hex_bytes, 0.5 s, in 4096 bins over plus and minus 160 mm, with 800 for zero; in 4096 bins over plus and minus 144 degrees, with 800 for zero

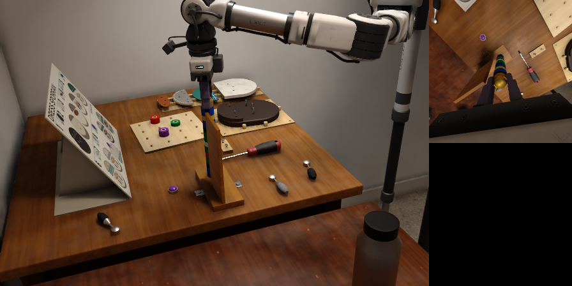R -48 428 1008, 1 100 0, 12 0 99, 26. Base. Camera 659, -3 48 88, 100 7 0

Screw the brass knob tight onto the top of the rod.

8018008008007FD7F2A98800800800
